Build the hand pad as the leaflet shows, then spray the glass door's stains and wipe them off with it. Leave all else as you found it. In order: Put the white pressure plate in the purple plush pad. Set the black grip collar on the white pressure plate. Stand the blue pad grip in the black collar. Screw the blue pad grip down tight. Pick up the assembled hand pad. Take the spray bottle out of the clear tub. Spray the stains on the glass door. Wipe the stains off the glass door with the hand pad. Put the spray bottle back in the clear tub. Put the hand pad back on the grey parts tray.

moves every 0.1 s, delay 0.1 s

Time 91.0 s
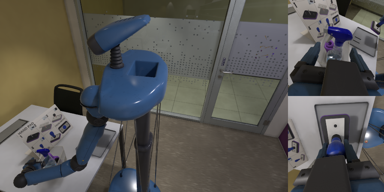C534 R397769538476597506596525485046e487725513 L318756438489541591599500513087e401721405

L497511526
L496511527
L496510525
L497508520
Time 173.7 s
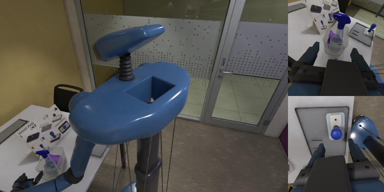C534 R406771538500600500599500484070e474724498 L321754407488540591599500513093e400724387

hold
hold
hold
hold
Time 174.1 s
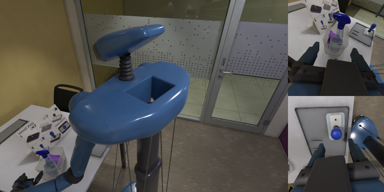C534 R406771538500600500599500484070e474724498 L321754407489540591599500513093e400724387

hold
hold
hold
hold
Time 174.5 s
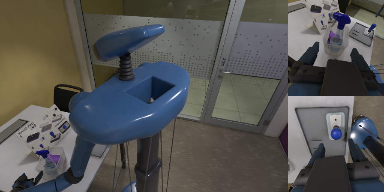C534 R406771538500600500599500484070e474724498 L321754407489540591599500513093e400724387

done
